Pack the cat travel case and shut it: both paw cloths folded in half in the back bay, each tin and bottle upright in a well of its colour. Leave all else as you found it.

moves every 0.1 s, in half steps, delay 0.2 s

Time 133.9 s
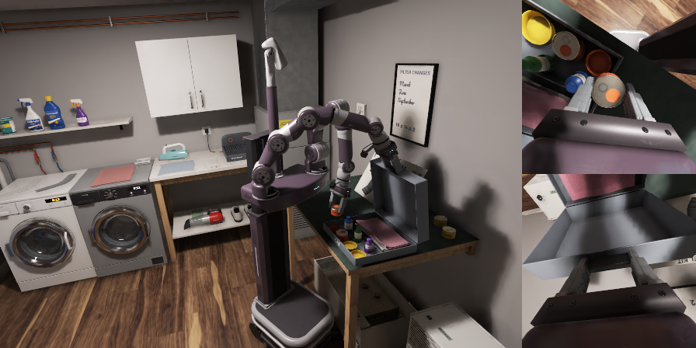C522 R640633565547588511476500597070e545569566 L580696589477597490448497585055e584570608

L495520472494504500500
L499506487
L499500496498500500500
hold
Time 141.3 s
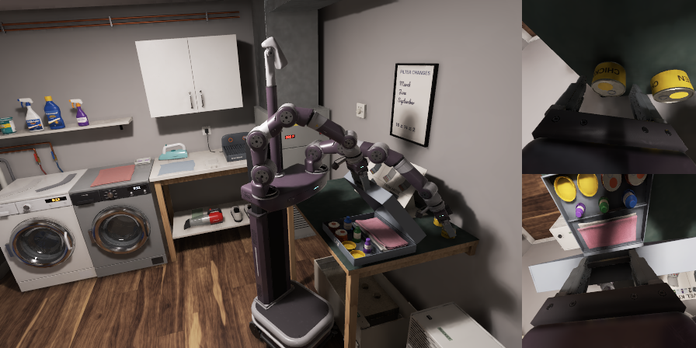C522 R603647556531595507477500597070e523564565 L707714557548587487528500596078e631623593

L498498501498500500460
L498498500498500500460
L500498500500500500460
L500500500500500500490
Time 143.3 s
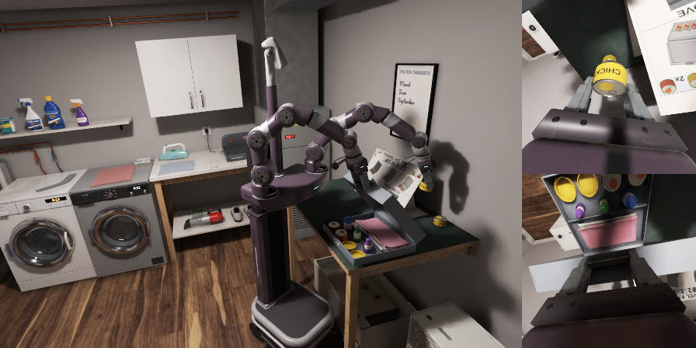C522 R603647556530595507477500597070e523564565 L689664586527596498527495596055e616574611

R517488504500500498500e515494500 L426494588506498516500e480482522
R533478508501500494500e521496499 L424512588507498514500e466474535
R548470512502500492500e525502500 L423524586507500512500e469476533
R556470514502500490500 L424534580506500510500e474484529
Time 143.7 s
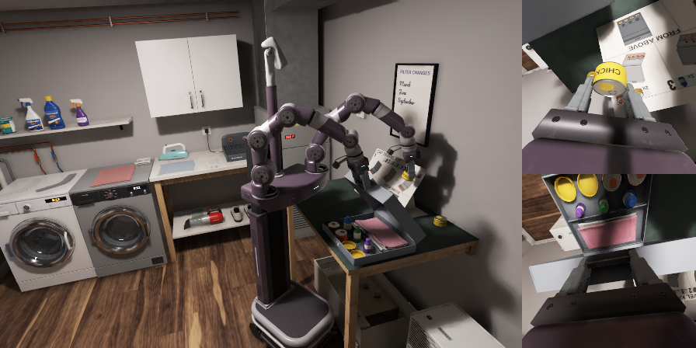C522 R603647556529595507477500597070e525564565 L677658602517598503527493596055e608566620

R556474514502500490500 L425544576506498510500e481492526
R558476515503500486500 L423548569506498510500e484496523
R558478515503500486500 L418550562504500509500e484498521
R558482515503500486500 L412550548502502507500e483498516
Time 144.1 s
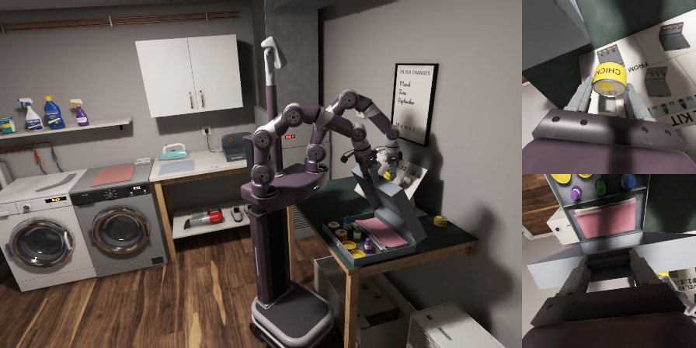C522 R613641559532595507476500597070e531565565 L661664620510599506527491596055e602562627

R560482515503500486500 L407548532503502505500e483500510
R560484515503500486500 L402544506501502504500e480500499
R558486515503500486500 L402538481500504502500e476502490
R554488514503500486500 L406530455496506499500e472500479
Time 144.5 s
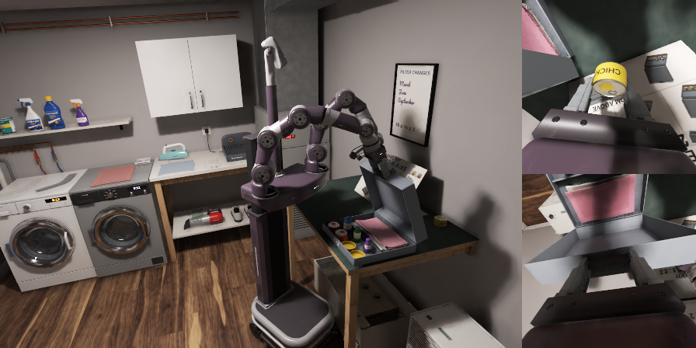C522 R627635562539592509476500597070e537568565 L640677632504600509528490595055e599561630

R547490512503500486500 L413520435494506499500
R527494507 L424512419492506498500
R510496502 L430508410493506496500
L438504404491506494500e460502461
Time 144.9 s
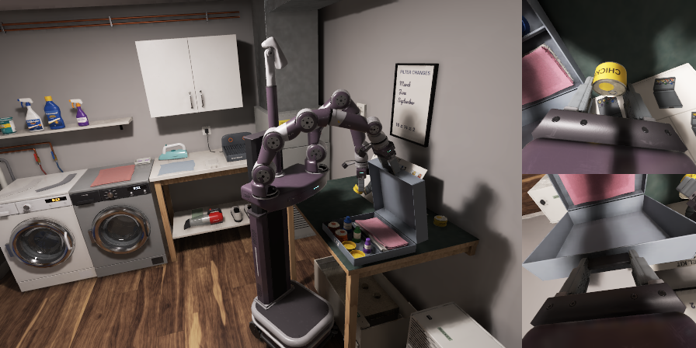C522 R638633565545589511476500597070e544572566 L621684624505600507531491595055e592561626

L443500399491506494500e470500457
L448500396491506496500e477498453
L450500395489508495500e475502452
Re498498500 L451502393489508493500e472512458
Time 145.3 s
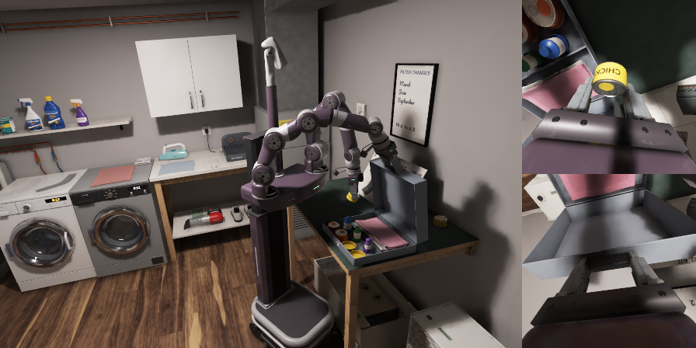C522 R639633565547588511476500597070e544572566 L608685604510599503535493593055e582562618

R498498500 L453506393488508491500
Re500496500 L455510394488508489500e469528459
Re500494500 L457514392487508486500e471530451
L462520391486510484500
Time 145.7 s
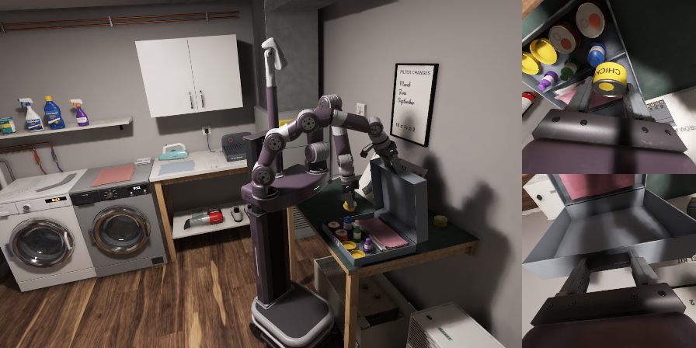C522 R640633565547588511476500597070e544572566 L598686582517599496540497592055e575565610

L466526392485510480500
L473536396483510477500
L479544404484510475500
L488540427485510478500
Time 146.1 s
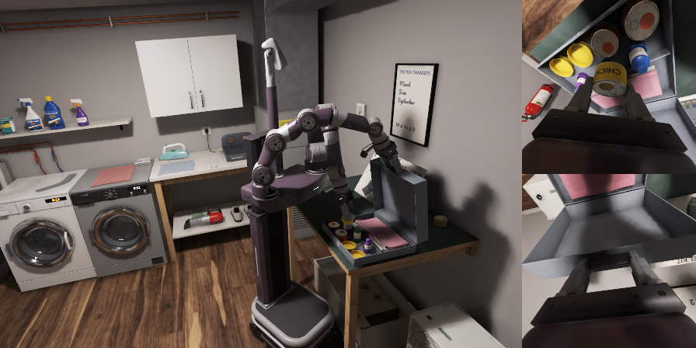C522 R640633565547588511476500597070e544572566 L591690562526596488545499589055e569575601

L492532450486508482500
L497518472490504489500
L499506487495502495500
hold
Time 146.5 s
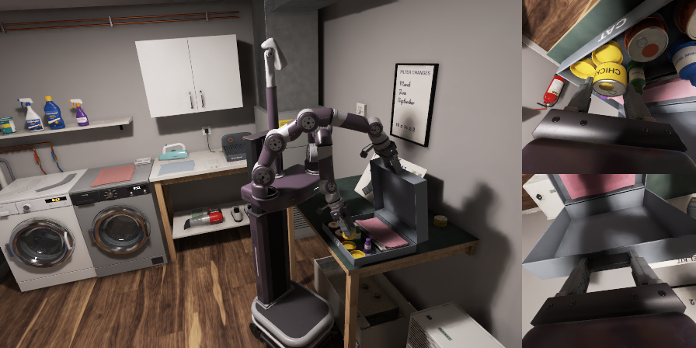C522 R639633565547587511476500597070e544572566 L588699545540589477551499586055e564590595

L499498498
hold
hold
L494516500
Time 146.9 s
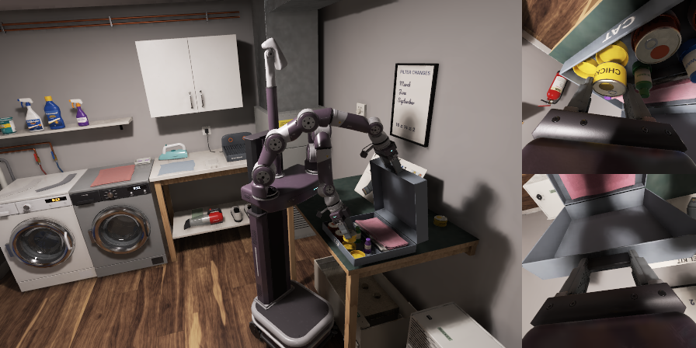C522 R640633565547587511476500597070e544572566 L588701543543587474552500585055e563592595

L489534501e495522478
Re500494500 L489536501e495524478
L494530500e498522483
L498528501e500520484
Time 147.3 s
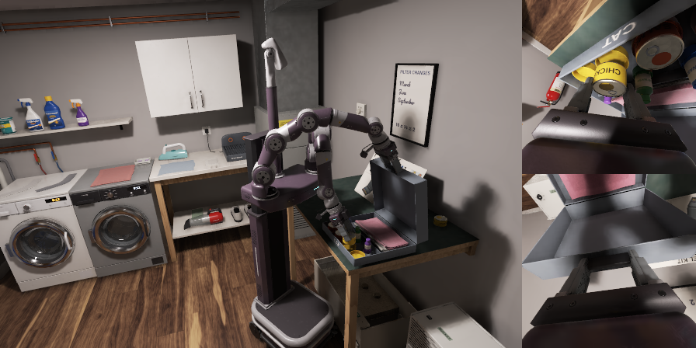C522 R640633565547587511476500597070e544571566 L587704543543587474552500586055e562595592

L498526501
L496516501
hold
hold
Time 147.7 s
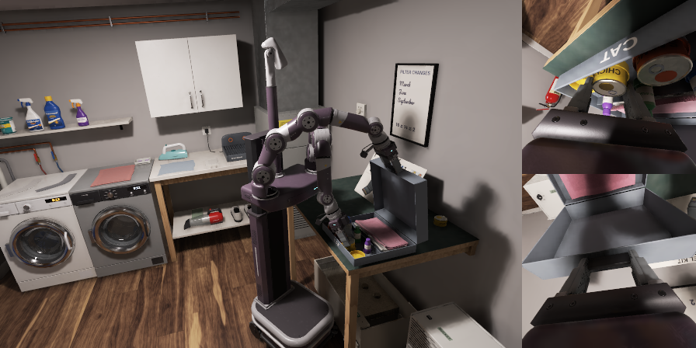C522 R640633565547587511476500597070e544571566 L587711543543587474552500586055e562599589

L498500500498500501510
L498500500498500501506
L498500500500500500500
hold
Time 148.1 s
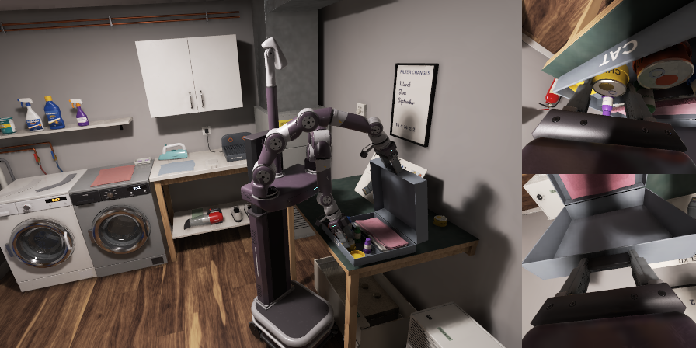C522 R640633565547587511476500597070e544571566 L587713543543587474552500586064e562600589

L496494501
R498498501 L498472501
R498500501 L498444508
L501428529500494500500
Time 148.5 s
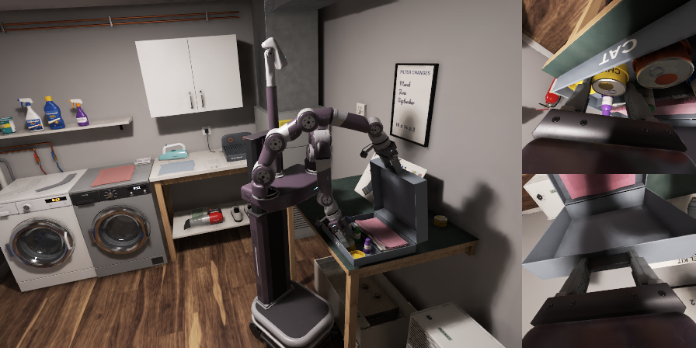C522 R640633565547587511476500597070e544571566 L587712543543587474552500586061e562600589

L505424553501488502500
Re500502500 L518426568503484503500e509424546
Re500504500 L531428574504482501500e515420539
L543430575504482501500
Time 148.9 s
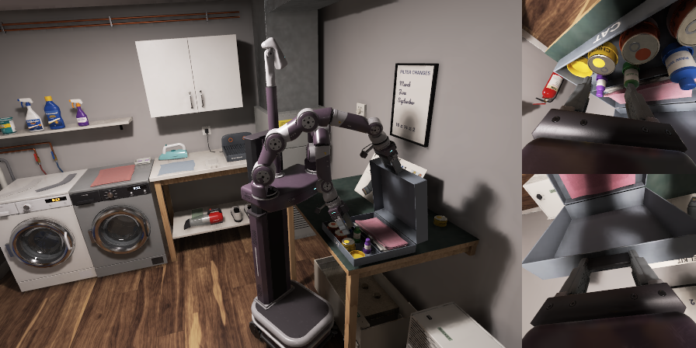C522 R639633565547587511476500597070e544571566 L587697550543587476548501588061e563588596

L549432576504482501500
L554432578504482501500
L556428578504482501500
L555426576503480503500
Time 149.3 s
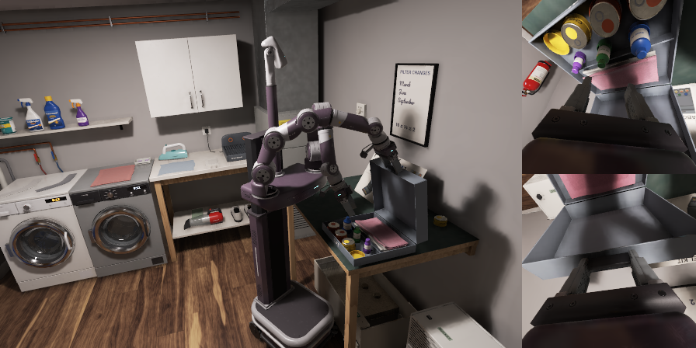C522 R640633565547587511476500597070e544571566 L595684564544588482538500593061e566572608

L552426573504480501500
L545424573504480501500
L541420572504478501500
L534416569504478501500
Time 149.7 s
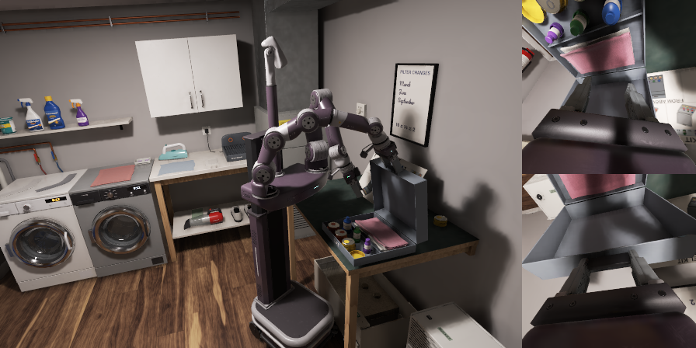C522 R640633565547587511476500597070e544571566 L608666581544589489524500597061e568558622

L526414567503478503500
R492500500 L516408560503476503500
R484502498501500502500 L514406551503476503500
R463508493500500506500 L526408537503476505500
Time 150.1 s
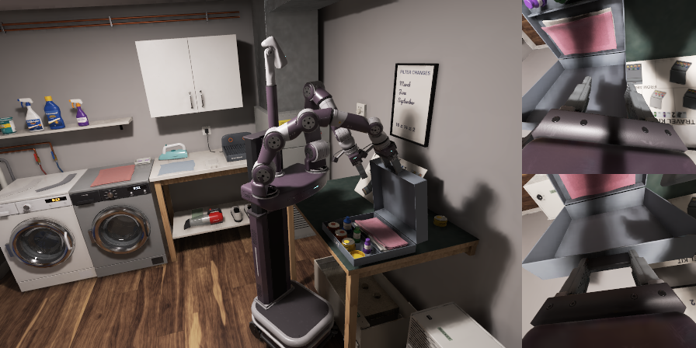C522 R639633565547587511476500597070e544571566 L615648595543590497509499600061e562550637

R439514487499500512500 L545418526501476504500
R430520484496500516500 L570444508501480502500
R432524485496500516500 L591472492502486500500
R434526485496500517500 L604496481502492500500
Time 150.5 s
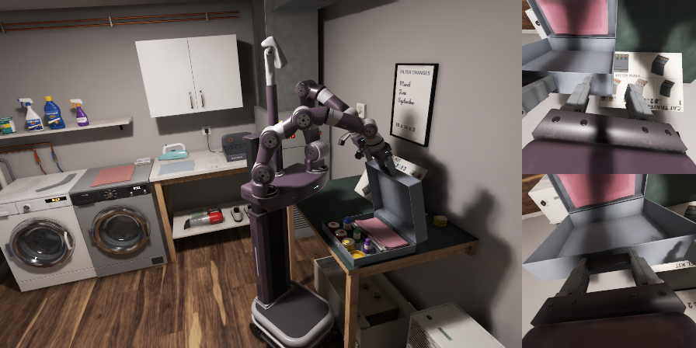C522 R633634564546588511476500597070e539569565 L621632601540592503494499600061e554549644

R436528486496500517500 L605510477
R437530486496500516500 L604520473500498498500
R436534486497500514500 L600526472499498498500
R436536486497500512500 L597532469
